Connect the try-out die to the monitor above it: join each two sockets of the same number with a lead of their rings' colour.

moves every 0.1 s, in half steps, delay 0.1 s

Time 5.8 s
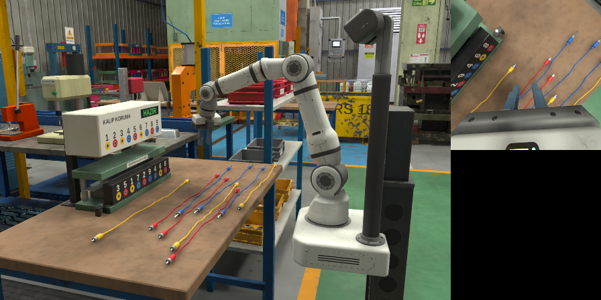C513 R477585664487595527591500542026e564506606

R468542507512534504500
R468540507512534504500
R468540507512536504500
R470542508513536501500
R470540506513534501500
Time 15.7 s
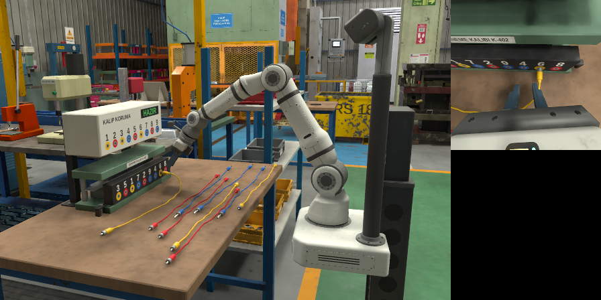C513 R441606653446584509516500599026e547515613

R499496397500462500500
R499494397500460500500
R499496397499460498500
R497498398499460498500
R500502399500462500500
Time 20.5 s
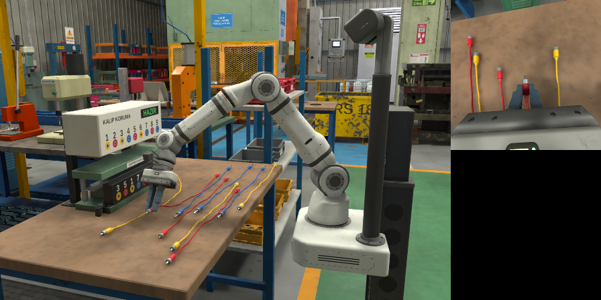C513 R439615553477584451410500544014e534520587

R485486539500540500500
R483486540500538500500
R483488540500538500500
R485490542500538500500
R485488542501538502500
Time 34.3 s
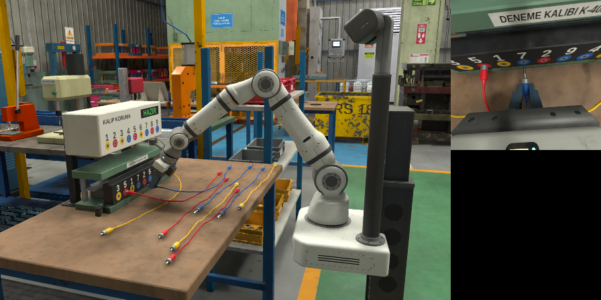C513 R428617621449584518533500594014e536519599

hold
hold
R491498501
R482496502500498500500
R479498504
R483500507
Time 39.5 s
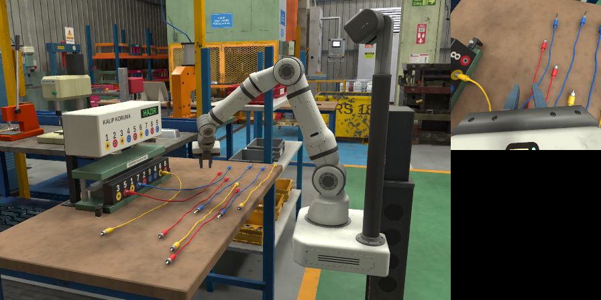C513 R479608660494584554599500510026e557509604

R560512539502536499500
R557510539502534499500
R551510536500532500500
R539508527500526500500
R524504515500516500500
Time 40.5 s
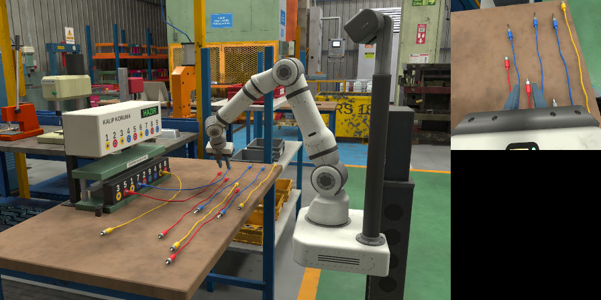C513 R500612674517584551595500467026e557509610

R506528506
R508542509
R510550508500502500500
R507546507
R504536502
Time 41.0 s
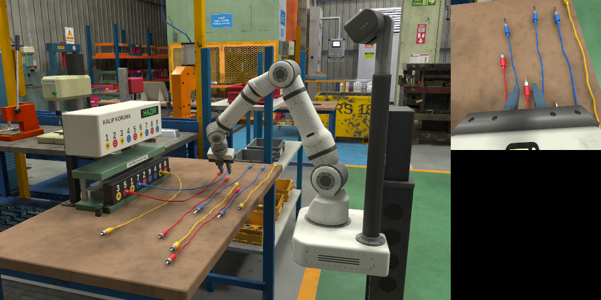C513 R501620676518584551594500467026e553511612

R502528499
R502522499
R500512500
hold
hold
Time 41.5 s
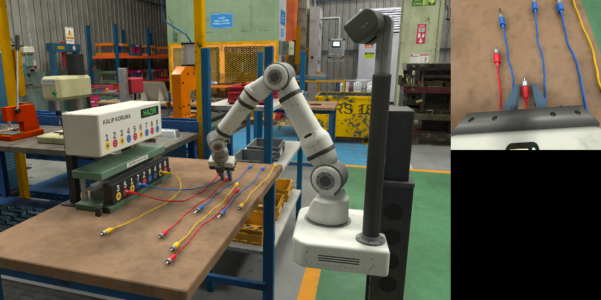C513 R502627676518584551594500467026e550513615

R500502500500500500474
hold
hold
hold
hold
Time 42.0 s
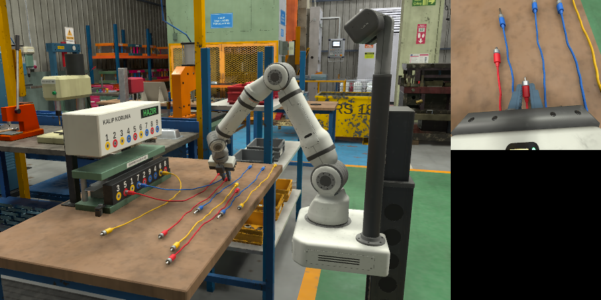C513 R502627676518584552594500467014e550514614

hold
R496480501
R489460502500498500500
R479442502500490500500
R471442500500482500500
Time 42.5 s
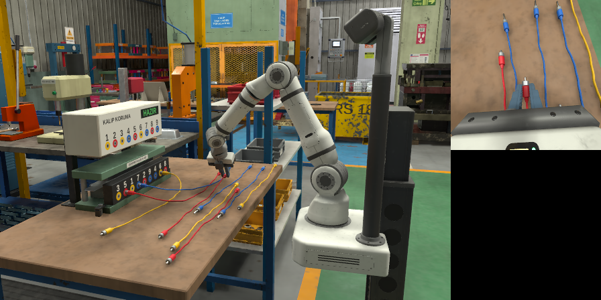C513 R500622676517584552595500468014e552512613

R462456501500472500500
R460476501500464500500
R458484502500460500500
R457486500500460500500
R457486500500462500500
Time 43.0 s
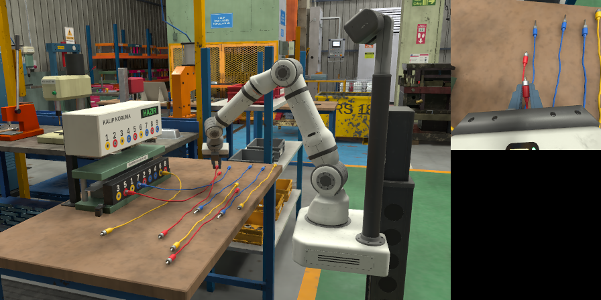C513 R491614676504584554600500494014e556510610

R457486500500462500500
R458486499501460502500
R458488499499460503500
R458490499498462501500
R458492499500462500500
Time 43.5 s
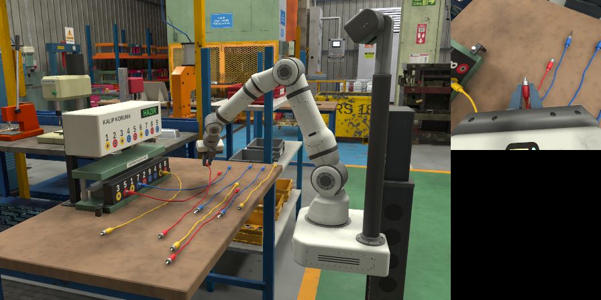C513 R478610676482584551594500533014e557509610

R457496497500460500500
R457496497500460500500
R457498497500462500500
R456500496500462500500
R457502497501460502500
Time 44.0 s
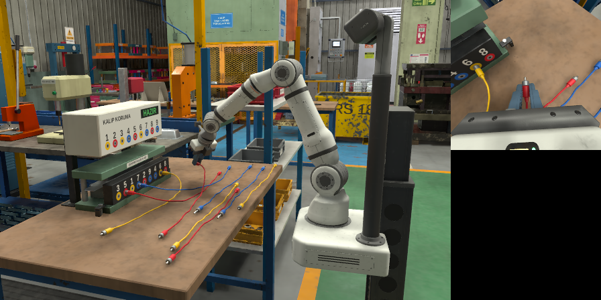C513 R467609676465584542577500564014e556510612

R457504497501460502500
R459504496500460500500
R458504495500460500500
R458504495500460500500
R457508497500462500500
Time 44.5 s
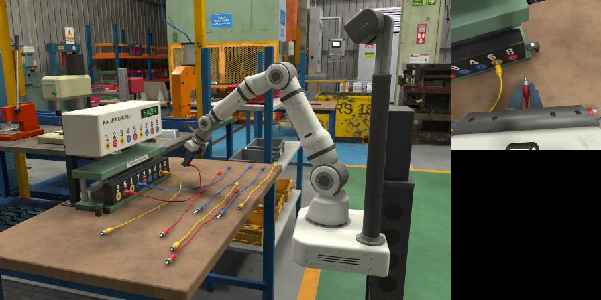C513 R455610675452584526549500587014e552513617

R455524501500472500500
R454536507500484500500
R460532508500492500500
R470518508
R483506507
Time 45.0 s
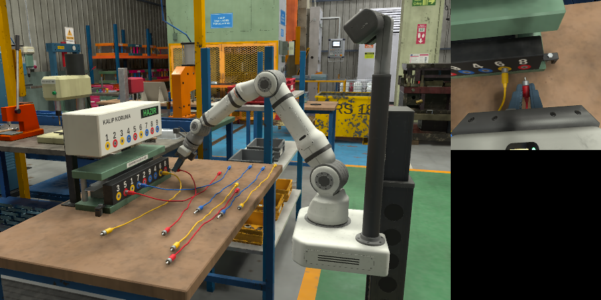C513 R445616676449584517532500595014e543520623

hold
hold
hold
hold
R491500501
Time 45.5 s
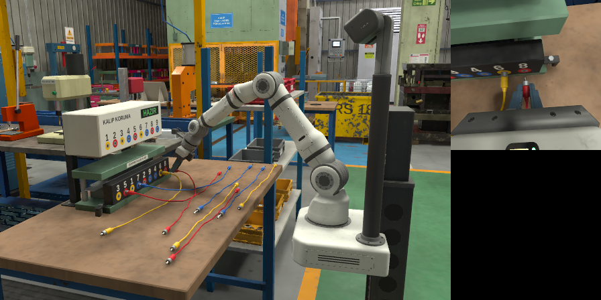C513 R442617677449584517532500595014e541522624

R483500504
R480500506
R481500508
R483500507
R483498507
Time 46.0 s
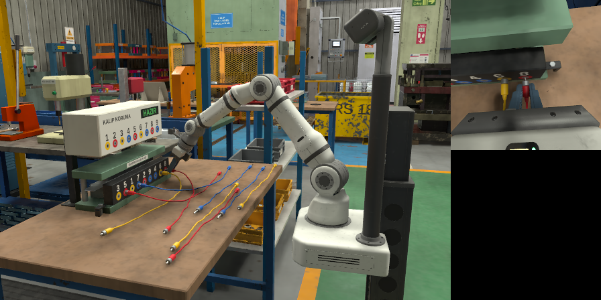C513 R438617678449584517532500595014e538524625

R480500506
R477500508
hold
hold
R492500503501502504500
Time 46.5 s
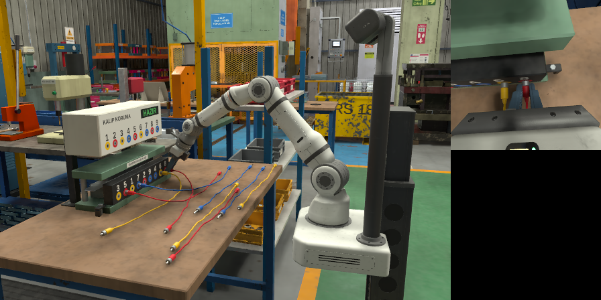C513 R437617678450585517532500595014e536526626

R498500501
R502500499
R506500498501500502500
hold
hold
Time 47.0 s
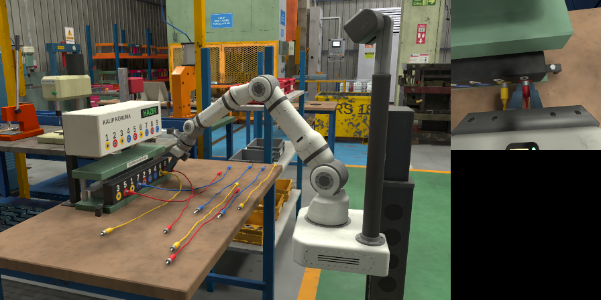C513 R437617678448584518532500595014e537525625

R506500498499500498512
hold
hold
R504498499
R503496501
R512482497
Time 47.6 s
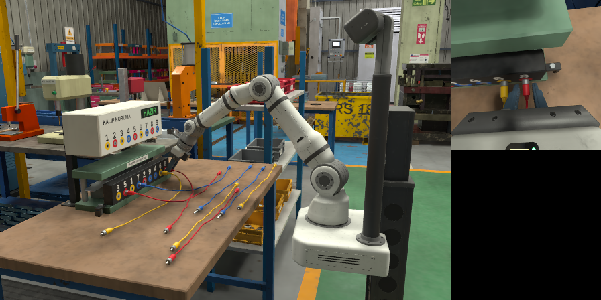C513 R437617678449584517532500595026e538524625

R525466491
R538450477500496500500
R542448465500488500500
R538464446500476500500
R530484429500468500500
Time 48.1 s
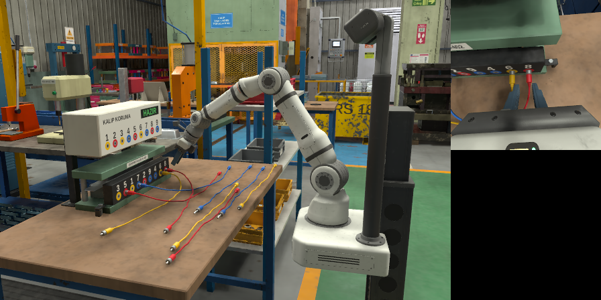C513 R444608674448584516529500596026e546518621

R524492421500462500500
R524492421500460500500
R527494422500460500500
R526498420500462500500
R526498420500462500500
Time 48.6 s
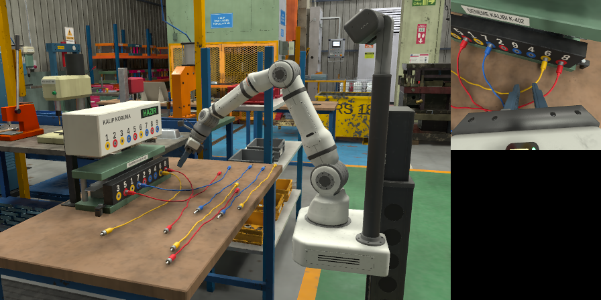C513 R453605651445584496492500600026e554511614

R527500422499460498500
R525504423499460498500
R525506423500462500500
R527506422500462500500
R530508422497460499500
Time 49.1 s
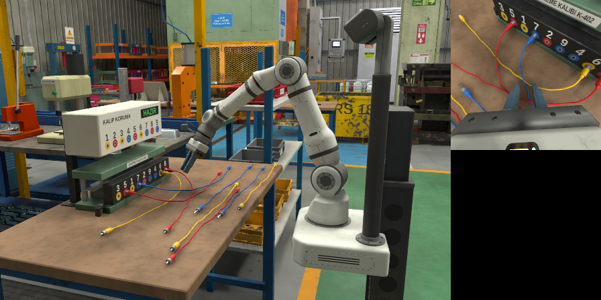C513 R460606630451584477457499590026e559508609

R528510423497460499500
R528512423500462500500
R530512422500462500500
R530512422500460500500
R529512425500460500500
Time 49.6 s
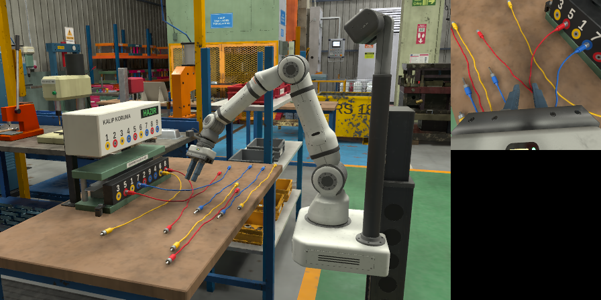C513 R467609609462584461428500569026e561507605

R529512425499462498500
R529510428499464498500
R526510434500466500500
R520508448500474500500
R514504467498482501500
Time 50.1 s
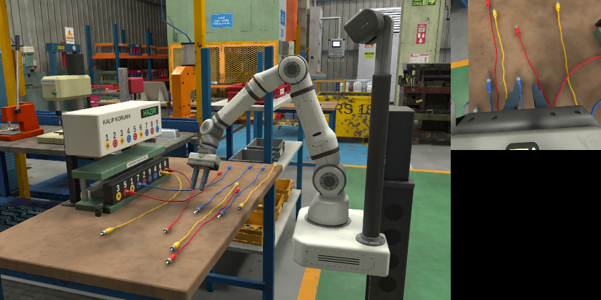C513 R475612590477584451409500542026e560507601

R506502484498490501500
R503500493
hold
hold
hold
R502514499
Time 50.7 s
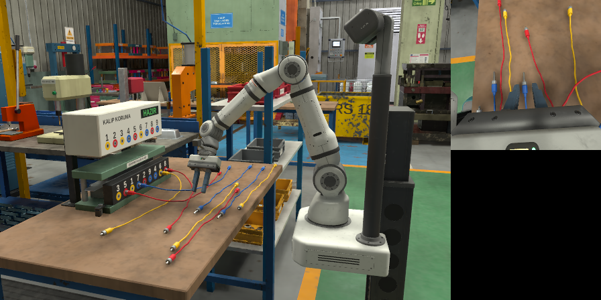C513 R476612587480584449407500536026e559507600

R503528493
R503542491501502497500
R503550491
R503546493500502500500
R502536496
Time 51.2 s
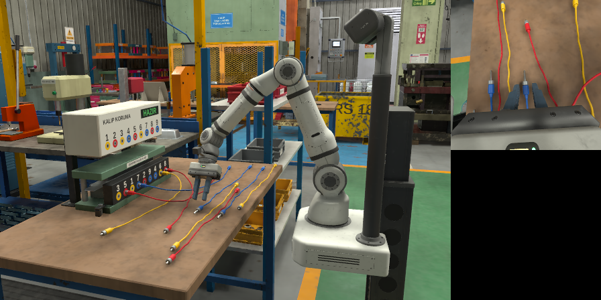C513 R476620585481584449407501537026e555509600

R502526499
R500522500
R500514500
hold
hold
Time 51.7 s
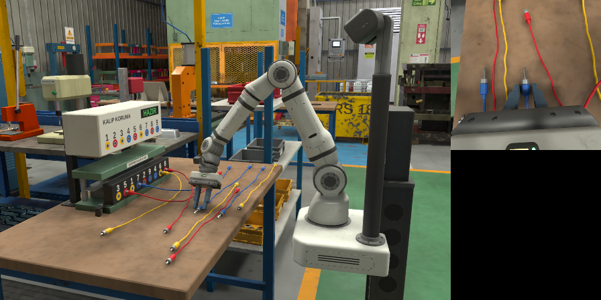C513 R477628585480584449407500537026e550511601

R502500499500500500474
hold
hold
R500500500
hold
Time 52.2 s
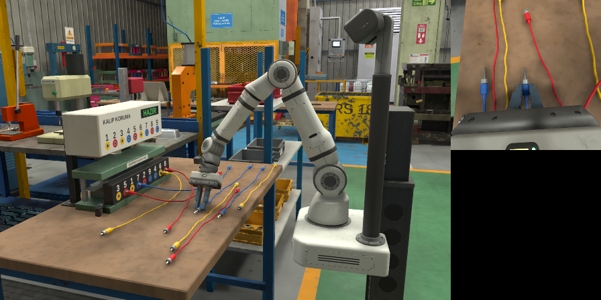C513 R477628585480584449407500537015e551511601

hold
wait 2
R498480504
R496460508500502500500
R489442517500508500500
R480440528500516500500
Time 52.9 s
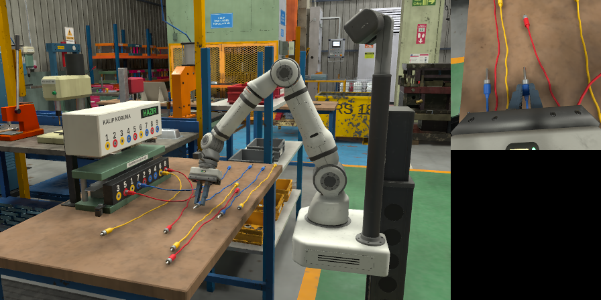C513 R476622586479584450408500538014e553510600

R474456537500526500500
R472476541500534500500
R471486543500538500500
R470486544500540500500
R470486544500538500500
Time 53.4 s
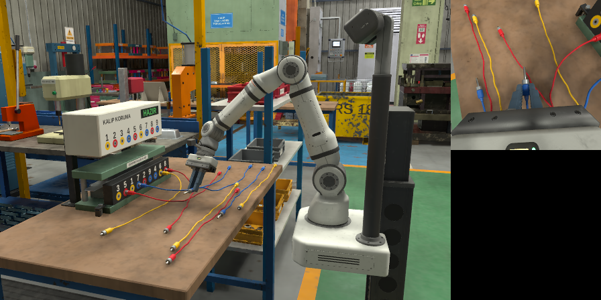C513 R469613596466584457422500563014e559507601

R471486543500538500500
R472488545501538502500
R473488547501538502500
R471490546500538500500
R471492546500538500500
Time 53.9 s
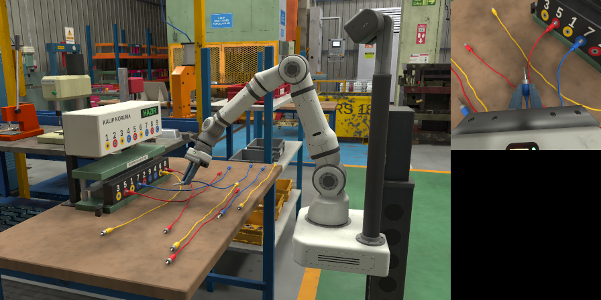C513 R461610608453584472449500586014e561507602

R472496545502538499500
R473496547502538499500
R473498547500538500500
R473502547500538500500
R473502547500538500500
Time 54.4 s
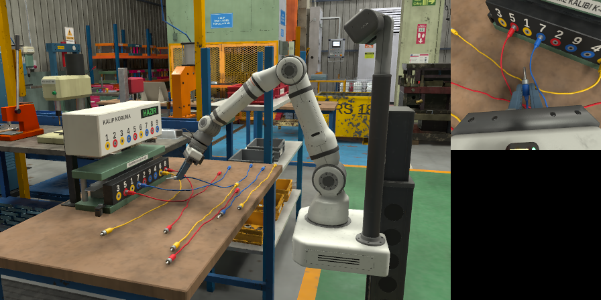C513 R454609621447584490482501598014e559508603

R473504547500538500500
R473504547501538502500
R473504547501538502500
R473504547500538500500
R472510545500536500500
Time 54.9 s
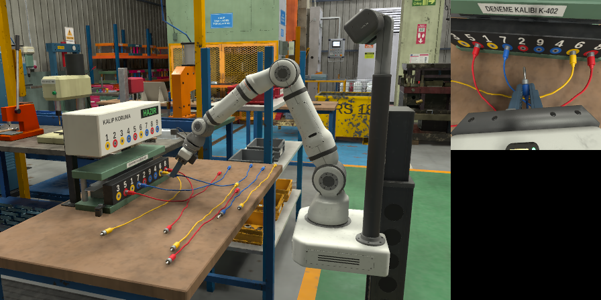C513 R447610632446584507513500599014e553510604

R467524537500526500500
R463536527500514500500
R465532519
R472518512
R484504506
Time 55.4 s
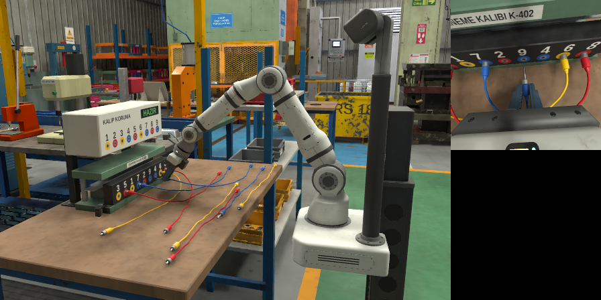C513 R438616641449584517532500595014e542516608

R494500502
hold
hold
R491500504
R483500507
R478500507
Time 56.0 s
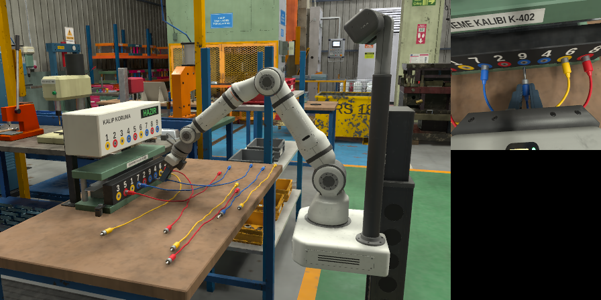C513 R435617642448584517532500595014e540518608

R480498506
R483498507
R482500505
R480500506
R477500508
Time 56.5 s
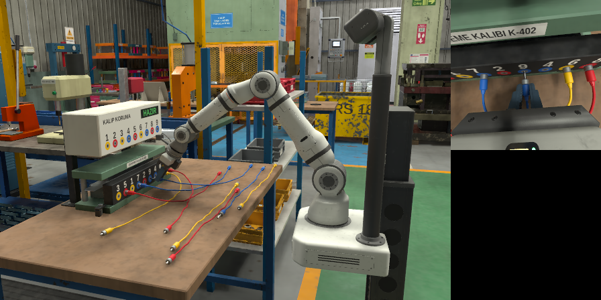C513 R431617644449584517532500595014e536520610

R477500508
R475500509
R469500511
R469500511
R477500508
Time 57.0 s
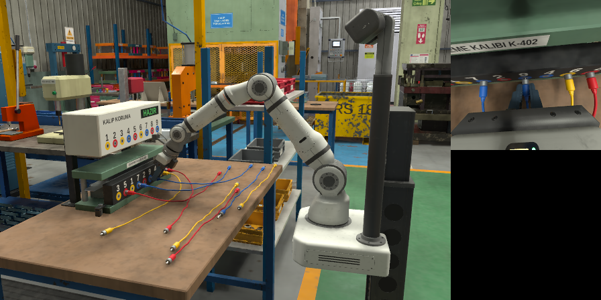C513 R427617645450585517532500595014e533523611

hold
R486500504
R494500502
R498500501
R502500499
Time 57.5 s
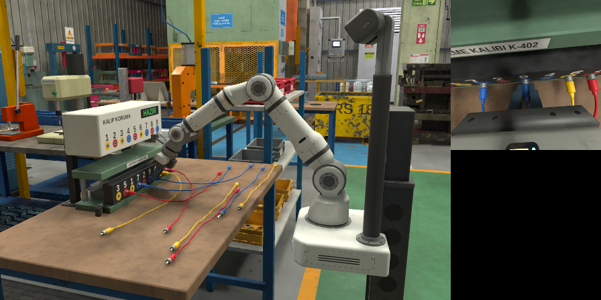C513 R426617646450585517532500595014e533523611

hold
hold
R502500499500500500512
hold
hold
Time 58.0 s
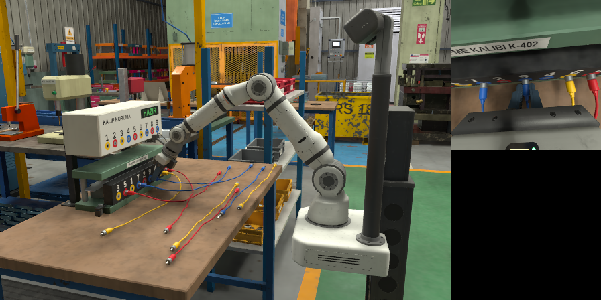C513 R426617646449584517532500595016e534522611

hold
R503496501
R512484497
R523468492
R534452479500498500500
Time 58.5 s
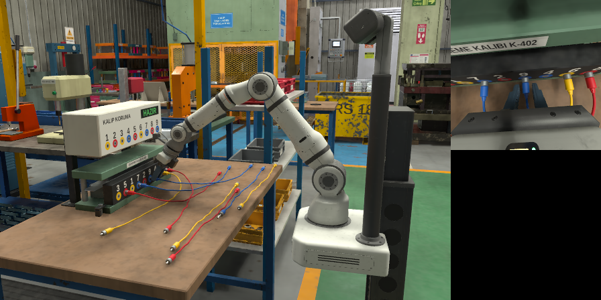C513 R428615645449584517532500595026e535521610

R540450466500492500500
R535462438500482500500
R528480412500472500500
R522492396500464500500
R521494395500462500500
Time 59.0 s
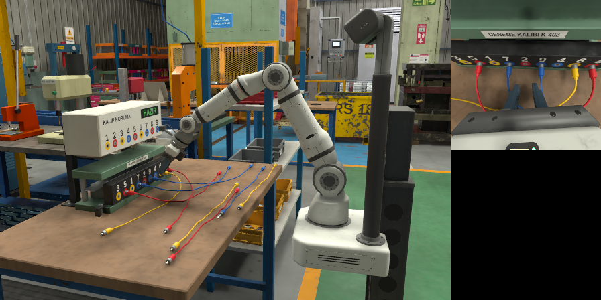C513 R437606629446584509517500599026e546513604

R521494395500462500500
R520494393500464500500
R520496393499464498500
R523500393499462498500
R524502395498462501500
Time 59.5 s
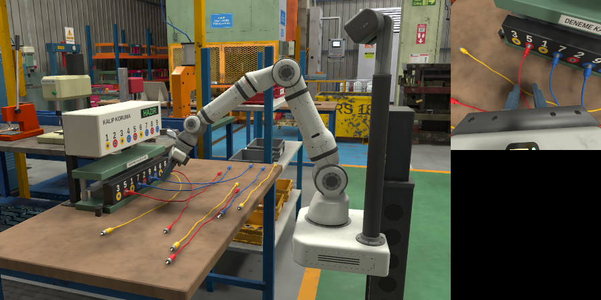C513 R442605600447584491483500598026e553509597

R524502395498462501500
R521504395499462498500
R523508393499462498500
R524508395500464500500
R525508397500464500500
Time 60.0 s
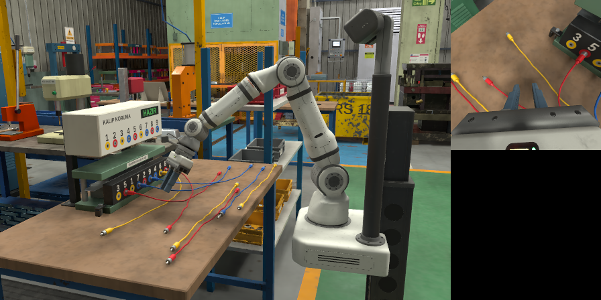C513 R448606575452584474453500588026e555508591

R524510395500462500500
R524512395497462499500
R525510397497464499500
R525510397500464500500
R526510396500462500500
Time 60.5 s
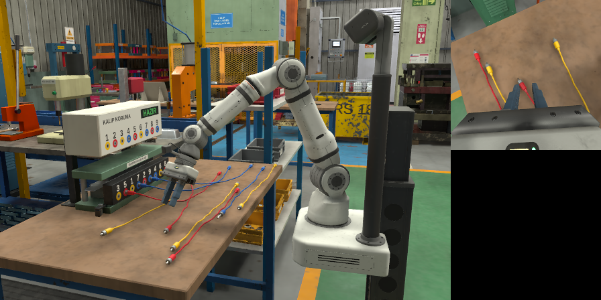C513 R455609544465584459424500565026e553510584

R525510397500462500500
R524510402497464499500
R522510411497468499500
R516506434500476500500
R512504456500484500500
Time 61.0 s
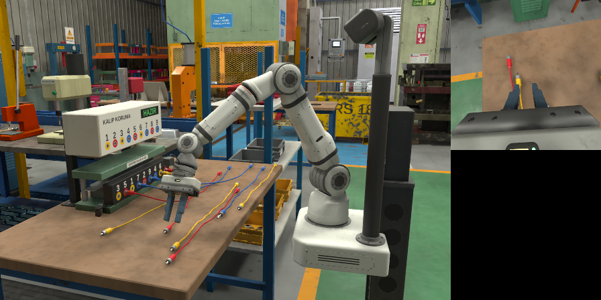C513 R460612520479584450408500539026e547513575

R507502478
R503500493
R500498500500498500500
hold
R500500500500500500500
